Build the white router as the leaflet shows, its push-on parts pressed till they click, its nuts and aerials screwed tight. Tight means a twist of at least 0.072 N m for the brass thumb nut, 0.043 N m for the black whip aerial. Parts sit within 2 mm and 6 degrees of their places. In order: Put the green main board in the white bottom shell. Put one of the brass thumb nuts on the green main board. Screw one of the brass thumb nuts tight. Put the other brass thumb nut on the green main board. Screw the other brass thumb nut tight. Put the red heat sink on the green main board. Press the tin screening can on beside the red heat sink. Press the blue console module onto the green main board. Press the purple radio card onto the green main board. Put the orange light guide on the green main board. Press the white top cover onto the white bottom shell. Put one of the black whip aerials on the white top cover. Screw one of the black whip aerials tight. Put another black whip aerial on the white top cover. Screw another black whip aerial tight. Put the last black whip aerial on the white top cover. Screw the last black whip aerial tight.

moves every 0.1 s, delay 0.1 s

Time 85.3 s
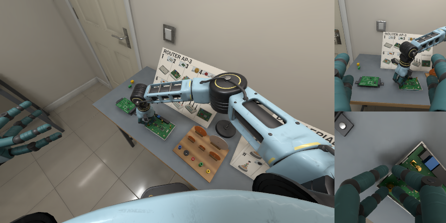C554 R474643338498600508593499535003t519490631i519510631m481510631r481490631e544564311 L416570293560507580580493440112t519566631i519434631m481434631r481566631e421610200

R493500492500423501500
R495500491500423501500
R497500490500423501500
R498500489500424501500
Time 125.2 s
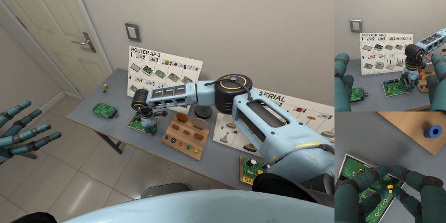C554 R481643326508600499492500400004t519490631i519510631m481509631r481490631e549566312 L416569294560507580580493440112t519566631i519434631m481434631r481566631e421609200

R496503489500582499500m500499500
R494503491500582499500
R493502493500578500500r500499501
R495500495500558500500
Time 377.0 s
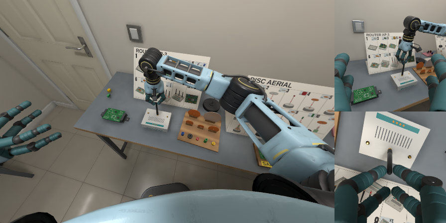C554 R487615351499600508401500490011t518486632i519513632m481511631r481491631e556567312 L416569293560507580580493440112t519566631i519434631m481434631r481566631e421609200

hold
Rt501501499m500502500
hold
Rr500499500
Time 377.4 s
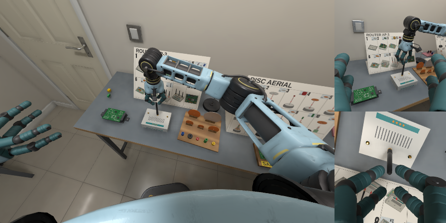C554 R487615351499600508401500490013t519486631i519515631m481514631r481486631e556567312 L416569293560507580580493440112t519566631i519434631m481434631r481566631e421609200

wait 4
R502500499
R503500499
hold
hold
hold
R501499499
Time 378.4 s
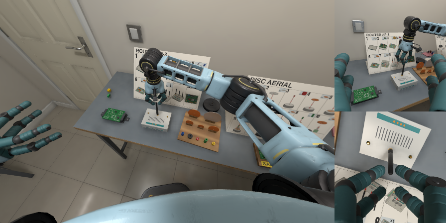C554 R488615351499600508401500490013t519486631i519515631m481514631r481486631e556567312 L416569293560507580580493440112t519566631i519434631m481434631r481566631e421609200

hold
R501499499500497500500t500499500i500501500m500501500r500499500
R498498499499478500500
R496497499499457500500
R493497497498439500500
R493498495498430499500
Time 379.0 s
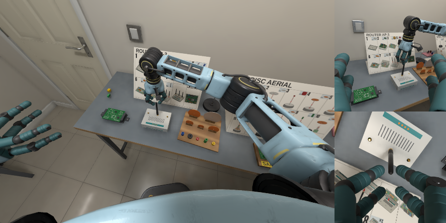C554 R486615351497600506410500457015t519485631i519516631m481515631r481485631e556566312 L416569293560507580580493440112t519566631i519434631m481434631r481566631e421609200

R493499492498426499500
R494500490499425498500
R496500489499425498500
R498501489500429498500t500497500i500502500m500503500r500497500
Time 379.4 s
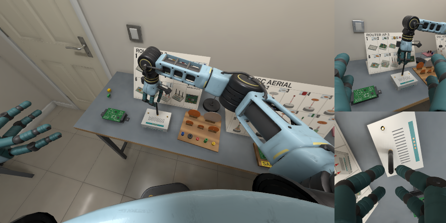C554 R484615348496600501467500406015t519485631i519516631m481515631r481485631e554564313 L416569293560507580580493440112t519566631i519434631m481434631r481566631e421609200

R500506491500448499500
R501513495500469500500
R501524497r500499500
R501532499
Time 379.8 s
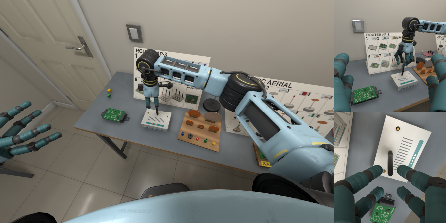C554 R484618346497600499512500401020t519482631i519518631m481518631r481482631e554565313 L416569293560507580580493440112t519566631i519434631m481434631r481566631e421609200

R501537499
R501537499
R502532499
R502526499
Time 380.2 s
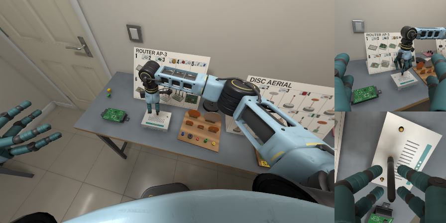C554 R484629346497600499513499401020t519482631i519518631m481518631r481482631e553570311 L416569293560507580580493440112t519566631i519434631m481434631r481566631e421609200

R502520499
R501514499t500504500i500495500m500495500r500505500
R501510499
R501507499500502500500t500504500i500495500m500495500r500505500
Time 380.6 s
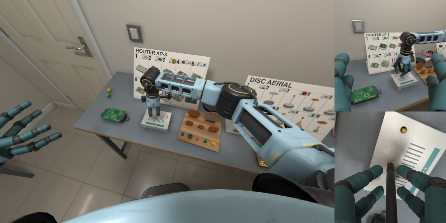C554 R484635346497600499513500401014t519484631i519515631m481515631r481485631e553572310 L416569293560507580580493440112t519566631i519434631m481434631r481566631e421609200

R501505501500511500500t500504500i500495500m500495500r500505500
R501503503500522500500t500504500i500495500m500495500r500505500
R501503505500532500500t500504500i500499500m500495500r500505500
R502503505500536500500t500500501i500500499m500495500r500505500
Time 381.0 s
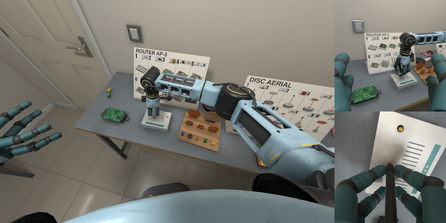C554 R483635347497600500496499400008t519488631i519512632m481510631r481490631e552572311 L416569294560507580580493440112t519566631i519434631m481434631r481566631e421610200

R502503505500538500500t500499500m500495500r500505500
R503503505500538500500t500505498i500491497m500493497r500506497
R504503505500539500500t500516492i500475487m500479487r500521487
R504503505500539500500t500525486i500463476m500467475r500533475
